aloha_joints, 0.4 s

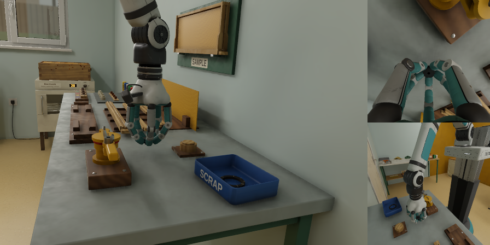R joints -18 64 85 0 30 -59, 610 175 44, 0 0 -100, 23 97 0, 21, tips 0 -19 146, 17 -6 146, 11 15 146, -11 15 146, -17 -6 146. Torso joints 888. Base. Camera 371 -467 257, 45 86 -24, 89 -45 6
[-0.308, 1.116, 1.491, -0.002, 0.528, -1.033, 0.13, 0.000, -0.019, 0.146, 0.017, -0.006, 0.146, 0.011, 0.015, 0.146, -0.011, 0.015, 0.146, -0.017, -0.006, 0.146, 0.888, 0.000, 0.000, 0.000]

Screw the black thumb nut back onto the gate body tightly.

[-0.307, 0.942, 1.619, 0.006, 0.579, -1.546, 0.04, 0.000, -0.009, 0.141, 0.004, -0.002, 0.139, 0.003, 0.004, 0.139, -0.003, 0.003, 0.139, -0.004, -0.002, 0.139, 0.888, 0.000, 0.000, 0.000]
